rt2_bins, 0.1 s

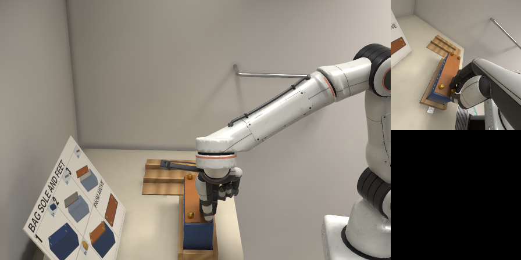R 523 95 140, 0 0 -100, 1 -100 0, 10, tips 17 50 176, 36 83 179, 9 80 177, -14 57 86, -30 57 77. Base. Camera 431 1059 862, 12 -89 -45, -99 -16 4

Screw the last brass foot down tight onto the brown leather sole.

0 128 128 128 128 128 169 222 130 131 128 127 124 128 128 127 128 128 128 131 128 128 130 128 128 128
